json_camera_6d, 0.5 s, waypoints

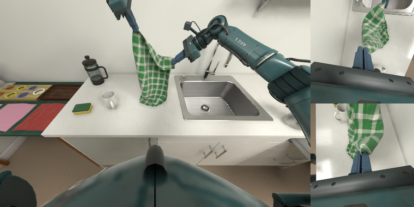R 96 -214 527, -68 34 65, 1 -88 47, 2. L -82 -310 424, 29 30 91, -1 95 -31, 2. Base. Head 0 46. Camera 1421, 0 -70 -72
{"right": {"position": [0.096, -0.214, 0.527], "rotation": [-0.735, -0.327, -0.594, 0.009, -0.880, 0.474], "gripper": 0.002}, "left": {"position": [-0.082, -0.310, 0.424], "rotation": [0.956, -0.086, -0.281, -0.007, 0.949, -0.314], "gripper": 0.002}, "base": [0.000, 0.000, 0.000], "head": [-0.002, 0.799]}

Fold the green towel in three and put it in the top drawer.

{"right": {"position": [0.130, -0.146, 0.565], "rotation": [-0.871, -0.290, -0.397, 0.005, -0.812, 0.583], "gripper": 0.000}, "left": {"position": [-0.082, -0.217, 0.493], "rotation": [0.954, -0.142, -0.265, -0.003, 0.877, -0.480], "gripper": 0.002}, "base": [0.000, 0.000, 0.000], "head": [-0.002, 0.799]}
